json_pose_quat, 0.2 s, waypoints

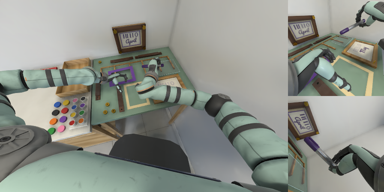R 542 20 196, 74 -35 -58, 65 17 74, 12, tips 12 26 104, 17 50 105, 4 51 105. L 444 201 102, -16 -65 -74, -98 16 7, 67, tips 13 11 103, 19 -67 88, 4 -71 94. Base. Head 10 53. Camera 119 15 571, 50 11 -86, 18 -98 -2
{"right": {"position": [0.542, 0.020, 0.196], "rotation": [0.434, 0.627, 0.628, 0.154], "gripper": 0.012, "thumb": [0.012, 0.026, 0.104], "index": [0.017, 0.050, 0.105], "middle": [0.004, 0.051, 0.105]}, "left": {"position": [0.444, 0.201, 0.102], "rotation": [0.294, 0.613, -0.704, 0.205], "gripper": 0.067, "thumb": [0.013, 0.011, 0.103], "index": [0.019, -0.067, 0.088], "middle": [0.004, -0.071, 0.094]}, "base": [0.000, 0.000, 0.000], "head": [0.180, 0.932]}

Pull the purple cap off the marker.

{"right": {"position": [0.537, 0.041, 0.206], "rotation": [0.461, 0.563, 0.665, 0.168], "gripper": 0.000, "thumb": [0.014, 0.039, 0.100], "index": [0.017, 0.044, 0.103], "middle": [0.004, 0.044, 0.102]}, "left": {"position": [0.448, 0.193, 0.100], "rotation": [0.323, 0.617, -0.680, 0.229], "thumb": [0.013, 0.010, 0.103]}}
